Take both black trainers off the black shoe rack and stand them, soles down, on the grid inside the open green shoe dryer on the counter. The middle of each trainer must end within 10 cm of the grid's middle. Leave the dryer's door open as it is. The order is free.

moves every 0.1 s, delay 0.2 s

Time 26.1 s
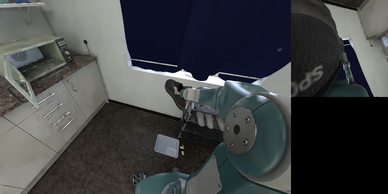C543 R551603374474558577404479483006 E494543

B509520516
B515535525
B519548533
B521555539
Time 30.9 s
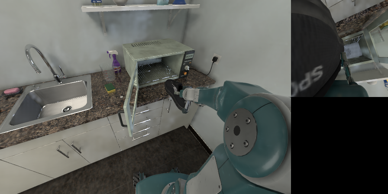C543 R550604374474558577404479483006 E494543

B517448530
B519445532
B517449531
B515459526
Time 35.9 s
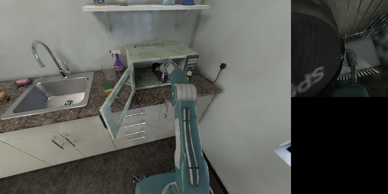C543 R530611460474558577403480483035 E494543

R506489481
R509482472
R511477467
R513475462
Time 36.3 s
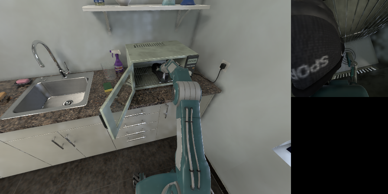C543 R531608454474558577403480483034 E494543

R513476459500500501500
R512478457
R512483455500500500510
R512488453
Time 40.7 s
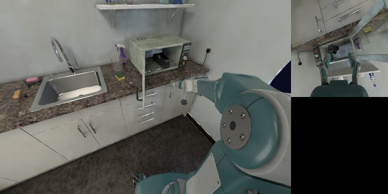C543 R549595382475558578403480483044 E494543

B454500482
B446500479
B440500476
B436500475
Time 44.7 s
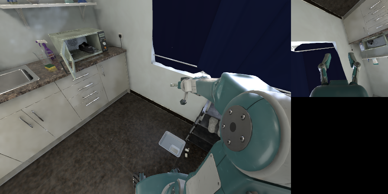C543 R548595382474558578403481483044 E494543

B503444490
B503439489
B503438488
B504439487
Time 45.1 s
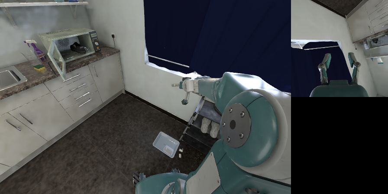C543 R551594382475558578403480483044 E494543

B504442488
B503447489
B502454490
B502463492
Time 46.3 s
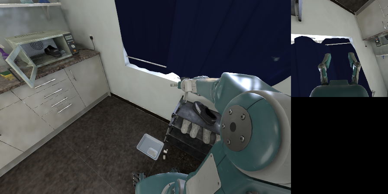C543 R548595382474558578403480483044 E494543

R527503524499498498500
R536507530498497497500
R540509530499497496500
R543513528499498496500
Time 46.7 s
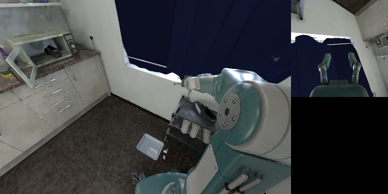C543 R556596389474559576403482481044 E494543

R545515525498498497500
R546517522497498497500
R546520519497498497500
R546522515497498497500
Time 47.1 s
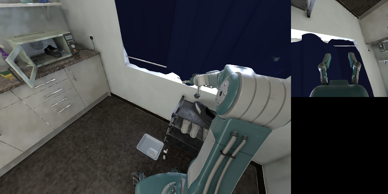C543 R575603401474563573403487478044 E494543

R546524511497498497500
R545526508497498497500
R544528505497499497500
R543530502496499498500
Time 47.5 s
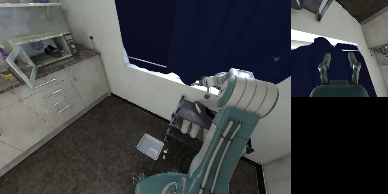C543 R595613408475568569404490475044 E494543

R542532499496499499500
R540534496496499499500
R538535494495499498500
R536537492495499499500
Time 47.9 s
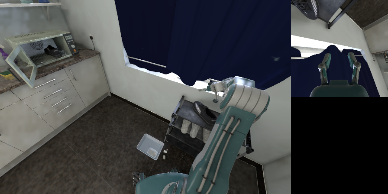C543 R614628409475573564404491474044 E494543

R534539489495500500500
R530541487495500500500
R525543486494499501500
R519545485494499502500
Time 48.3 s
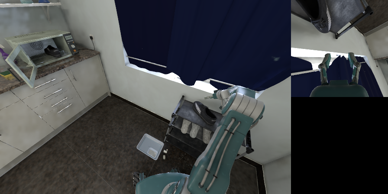C543 R630645405475578558404489473044 E494543

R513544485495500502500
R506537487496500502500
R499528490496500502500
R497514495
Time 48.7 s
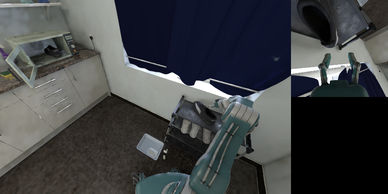C543 R638665399472582551405484473044 E494543

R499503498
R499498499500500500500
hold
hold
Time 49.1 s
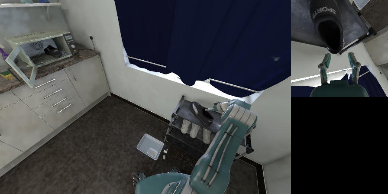C543 R637671398471583548405482474044 E494543

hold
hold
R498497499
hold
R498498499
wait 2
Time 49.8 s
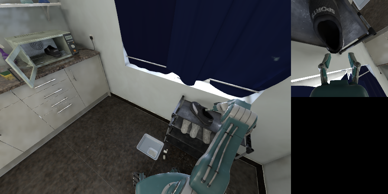C543 R637671398471583548405482474044 E494543

R493496495506501502500
R488494491512503504500
R490495492515505505500
R494499496516505505500
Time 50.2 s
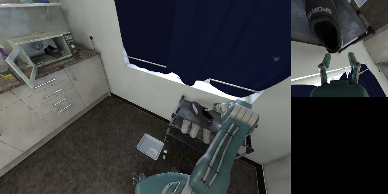C543 R635671397469579553405481474044 E494543

R496504500516504505500
R496509502515504505500
R496518505509503503500
R496525507
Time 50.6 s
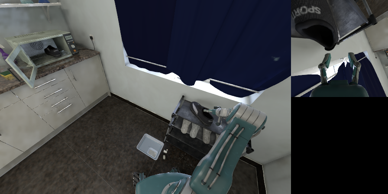C543 R633672396468562572405480475044 E494543

R496527508501500500500
R497524507
R497518505
R497513504
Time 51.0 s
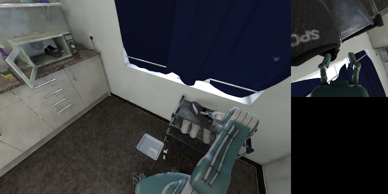C543 R631683399468557576405479476044 E494543

R498510503
R498507502
R499503500
hold
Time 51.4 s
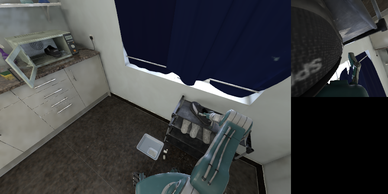C543 R630690401468557576405479476044 E494543

hold
R499497500500500500460
R499497500500500500460
R499498499500500500460
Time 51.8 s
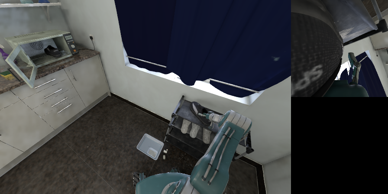C543 R630691401468557576405479476044 E494543

R499498499500500500471
hold
hold
hold
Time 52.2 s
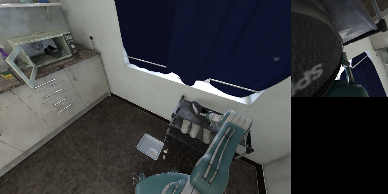C543 R630690401468557576405479476008 E494543

hold
R498484498
R496469496
R494457494501500500500
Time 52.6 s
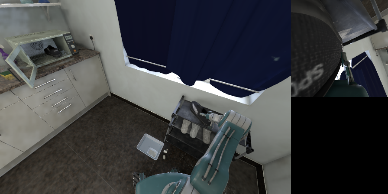C543 R630690401468557575405478476007 E494543

R492452493
R490448492
R486447490500501500500
R482447488
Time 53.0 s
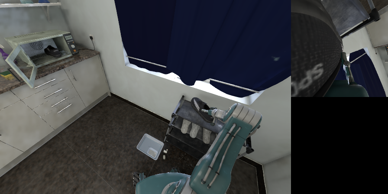C543 R627672399468557576405479476006 E494543

R478449488501501500500
R473453487
R468455486
R464458486500501500500
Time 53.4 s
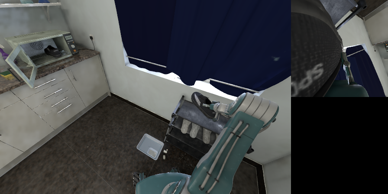C543 R619651394470557576405479478006 E494543

R462461486
R459464486
R458466487501500499500
R456468487
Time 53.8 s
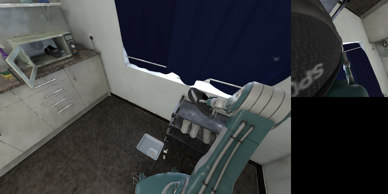C543 R604634388471557577404479480006 E494543

R455469486500501500500
R455470486
R454472487
R453473487
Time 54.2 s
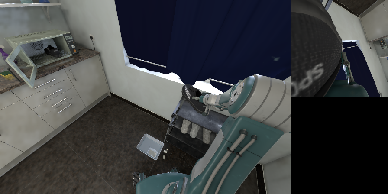C543 R587622383472558577404479481006 E494543

R453474487
R456476488501500500500
R459478489
R464481490500500500500
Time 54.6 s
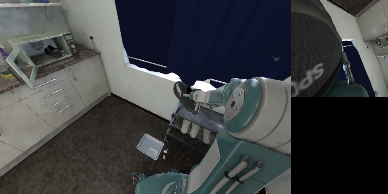C543 R567611378472558577404479481006 E494543

R471484492
R484490495
hold
R500498499
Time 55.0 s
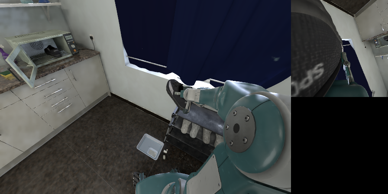C543 R550603374473558577404479482006 E494543

hold
hold
R501498499501500499500
B500503501
B500512504
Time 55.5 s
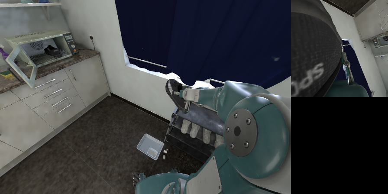C543 R550603374473558577404479482006 E494543

B500525508
B500538513
B499549516
B499557519
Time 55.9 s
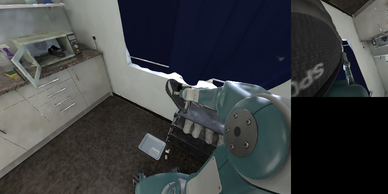C543 R548604374473557577404479482006 E494543

B499561521
B499562522
B499561521
B499558520
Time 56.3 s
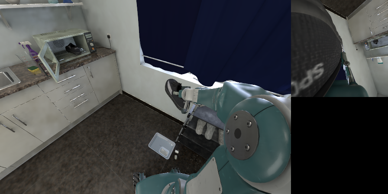C543 R548603374473557577404480482006 E494543

B499552519
B499544516
B499533512
B500521508
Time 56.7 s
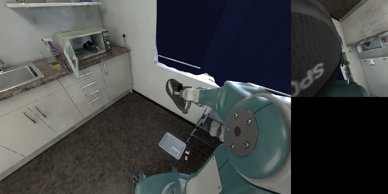C543 R550603374473558577404480482006 E494543

B501510504
B505507503
B514515507
B524528513
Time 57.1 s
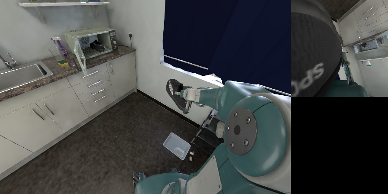C543 R551603374473557577404480482006 E494543

B532539517
B536544519
B535543519
B531537517
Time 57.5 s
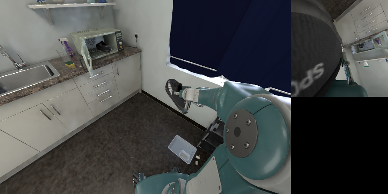C543 R548604374473557577404479482006 E494543

B523527513
B514514508
B506503504
B509501504
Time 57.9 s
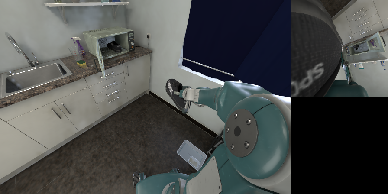C543 R550603374473558577404480482006 E494543

B520507508
B534515512
B545522516
B552525519
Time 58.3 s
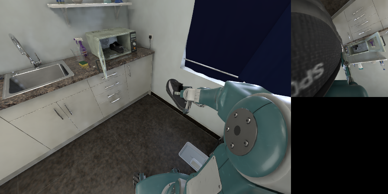C543 R550603374473557577404479482006 E494543

B556526520
B556525521
B554523520
B548519518
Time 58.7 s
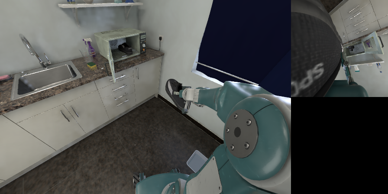C543 R549603374473557577404479482006 E494543

B539515515
B528511511
B516507506
B507503503
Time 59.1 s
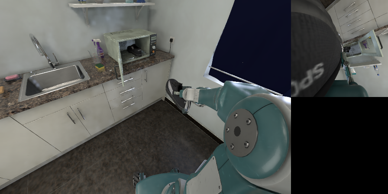C543 R550603374473558577404480482006 E494543

B509501504
B521501508
B535502512
B547504516
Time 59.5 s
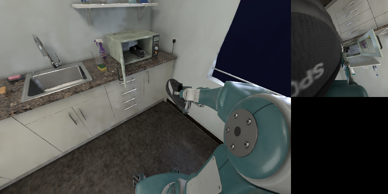C543 R550603374473557577404479482006 E494543

B555505519
B560505521
B562505522
B562505523
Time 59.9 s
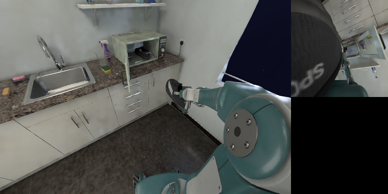C543 R550603374473557577404479482006 E494543

B559505522
B553504519
B544503516
B534502512
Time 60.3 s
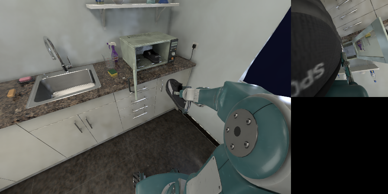C543 R550603374473558577404479482006 E494543

B522502508
B510501504
B507498503
B516494507
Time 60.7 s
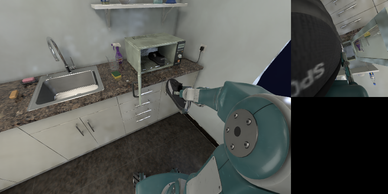C543 R550603374473558577404479482006 E494543

B531491512
B545488516
B553485520
B557484522
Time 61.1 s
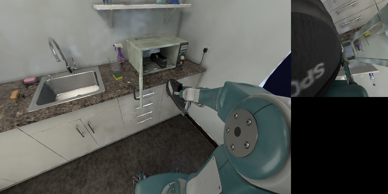C543 R550603374473557577404480482006 E494543

B558484522
B555486521
B548488519
B538490515
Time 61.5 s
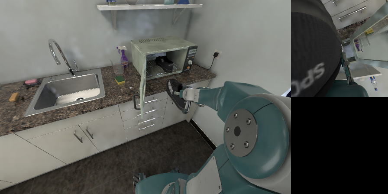C543 R550603374473557577404479482006 E494543

B526493510
B512496505
B506494505
B512485512
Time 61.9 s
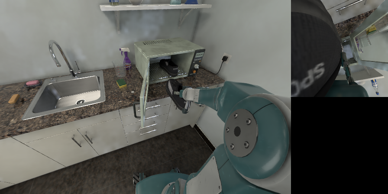C543 R549603374473558577404479482006 E494543

B523473520
B530465525
B530465526
B524473521
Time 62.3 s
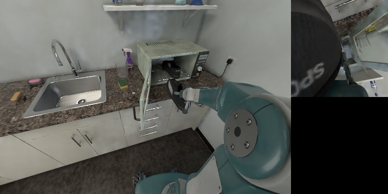C543 R550603374473557577404480482006 E494543

B512487511
hold
hold
hold
